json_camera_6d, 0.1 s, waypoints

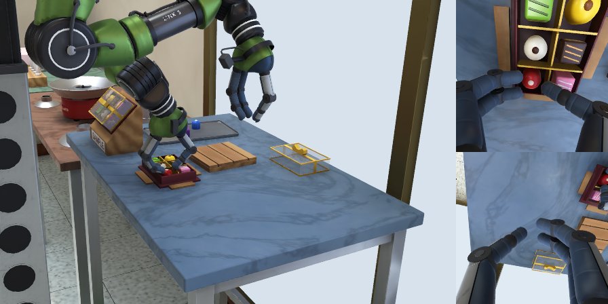R 47 -81 1084, -2 94 34, -75 -24 62, 12, tips 0 -15 145, 12 14 147, -12 14 147. L -142 44 1238, -6 95 32, 88 -10 47, 22, tips 0 20 129, 12 -19 131, -12 -19 131. Base. Camera 490, 2 -94 -34
{"right": {"position": [0.047, -0.081, 1.084], "rotation": [-0.665, 0.239, -0.708, -0.747, -0.243, 0.619], "gripper": 0.012, "thumb": [0.000, -0.015, 0.145], "index": [0.012, 0.014, 0.147], "middle": [-0.012, 0.014, 0.147]}, "left": {"position": [-0.142, 0.044, 1.238], "rotation": [-0.473, -0.306, 0.826, 0.879, -0.102, 0.466], "gripper": 0.022, "thumb": [0.000, 0.020, 0.129], "index": [0.012, -0.019, 0.131], "middle": [-0.012, -0.019, 0.131]}, "base": [0.000, 0.000, 0.000]}

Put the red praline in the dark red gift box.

{"right": {"position": [0.057, -0.078, 1.103], "rotation": [-0.638, 0.247, -0.729, -0.770, -0.235, 0.594], "gripper": 0.039, "thumb": [0.000, -0.032, 0.145], "index": [0.012, 0.031, 0.147], "middle": [-0.012, 0.031, 0.147]}, "left": {"position": [-0.142, 0.039, 1.237], "rotation": [-0.481, -0.308, 0.821, 0.874, -0.104, 0.474], "gripper": 0.023, "thumb": [0.000, 0.020, 0.130], "index": [0.012, -0.019, 0.131], "middle": [-0.012, -0.019, 0.131]}, "base": [0.000, 0.000, 0.000]}
